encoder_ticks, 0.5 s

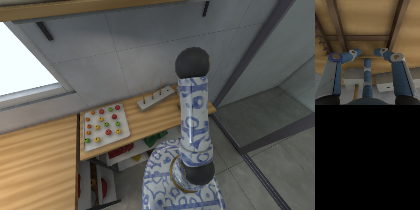R joints -10 36 -33 111 39 40 -124, 499 -110 24, 10 6 -99, 24 97 8, 28, tips 0 -27 147, 22 13 147, -11 7 147. Torso joints 483. Base. Camera 13 144 698, 58 -6 -81, -10 -99 0
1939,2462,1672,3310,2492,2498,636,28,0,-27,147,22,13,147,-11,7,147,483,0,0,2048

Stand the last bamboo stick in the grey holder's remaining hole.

1939,2462,1672,3310,2492,2498,636,14,0,-21,147,16,9,147,-5,3,145,483,0,0,2048
